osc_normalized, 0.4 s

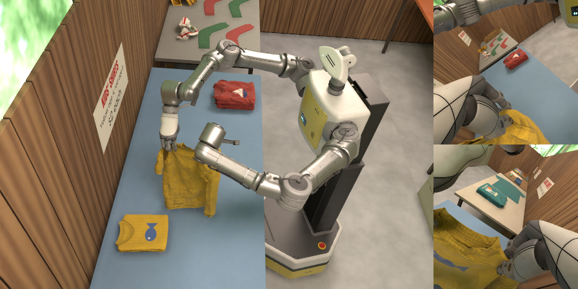R 756 57 399, 0 0 -100, 36 93 0, 0, tips 18 45 135, 27 55 136, 7 55 136, -12 51 131. L 594 107 396, 0 1 -100, 20 98 1, 0, tips 19 -52 131, 26 -65 137, 5 -58 136, -11 -53 132. Base. Camera 877 1109 1590, -19 -64 -74, -97 23 4

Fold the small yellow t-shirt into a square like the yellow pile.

[-0.070, -0.225, -0.281, 0.058, -0.032, -0.001, 1.00, 0.000, 0.000, 0.000, 0.000, 0.000, 0.000, 0.000, 0.000, 0.000, 0.000, 0.000, 0.000, -0.068, -0.222, -0.284, 0.058, -0.014, -0.001, 1.00, 0.000, 0.000, 0.000, 0.000, 0.000, 0.000, 0.000, 0.000, 0.000, 0.000, 0.000, 0.000, 0.000, 0.000, 0.000]
